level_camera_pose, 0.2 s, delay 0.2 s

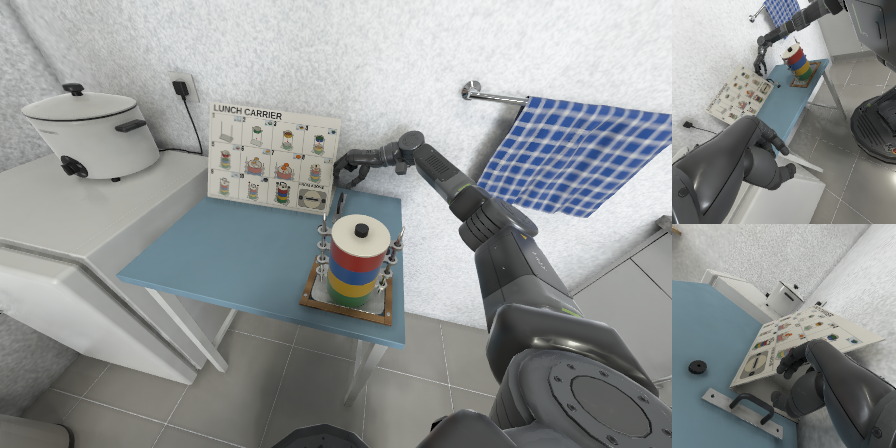R 53 372 618, -42 90 9, -88 -43 18, 26, tips 15 26 124, 23 68 125, 6 67 125, -10 40 66, -22 39 60. L -457 179 17, 1 100 0, -70 1 -72, 5, tips 15 -32 124, 15 -62 126, 6 -43 74, -10 -40 66, -22 -39 59. Base. Head -31 35. Camera 1282, 5 67 74, 100 -8 0
R513593405458590509412457518026t500500500i500500500m500500500r500500500l500500500 L386545254501600500430501428005t500500500i500500500m500500500r500500500l500500500 B500500500 E500500

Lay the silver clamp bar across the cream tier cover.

R513599405458591509411458519027m500501500 L386545254501600500430501428006r500500501l500501500
